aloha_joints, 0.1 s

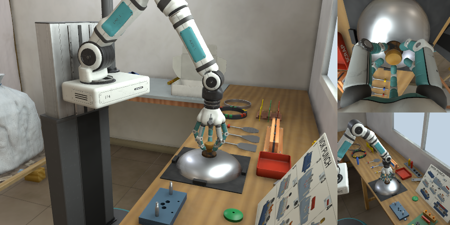R joints -17 36 113 0 31 -135, 519 139 97, 0 0 -100, -88 47 0, 54, tips 0 -36 146, 34 -12 146, 21 29 146, -20 28 146, -34 -11 146. Torso joints 711. Base. Camera 1032 -853 578, -55 78 -31, 81 58 1
[-0.293, 0.628, 1.978, 0.000, 0.539, -2.364, 0.34, 0.000, -0.036, 0.146, 0.034, -0.012, 0.146, 0.021, 0.029, 0.146, -0.020, 0.028, 0.146, -0.034, -0.011, 0.146, 0.711, 0.000, 0.000, 0.000]

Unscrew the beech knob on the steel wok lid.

[-0.293, 0.628, 1.976, 0.003, 0.541, -1.922, 0.36, 0.000, -0.036, 0.146, 0.035, -0.012, 0.147, 0.021, 0.029, 0.146, -0.021, 0.028, 0.146, -0.035, -0.011, 0.146, 0.711, 0.000, 0.000, 0.000]
